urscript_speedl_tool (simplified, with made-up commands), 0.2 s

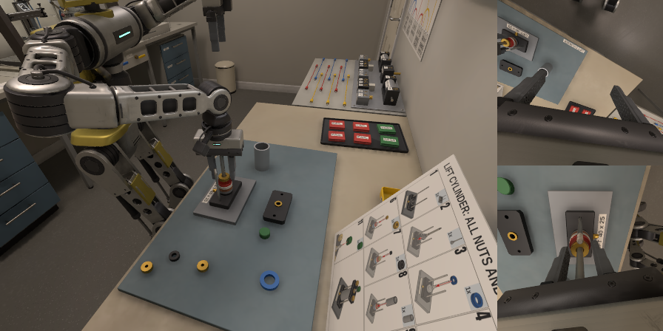R -85 426 535, 0 100 0, -99 0 10, 37. L -94 167 826, 0 100 0, 7 0 100, 110. Base. Camera 526, -3 60 80, 100 5 0

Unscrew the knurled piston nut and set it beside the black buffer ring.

right: speedl(in_tool([0.000, 0.000, 0.000, 0.00, 0.00, 0.35]), a=5)
right: rq_move(255)
left: speedl(in_tool([0.000, 0.000, 0.000, 0.00, 0.00, 0.00]), a=5)
left: rq_move(0)
set_base([0.000, 0.000, 0.00])
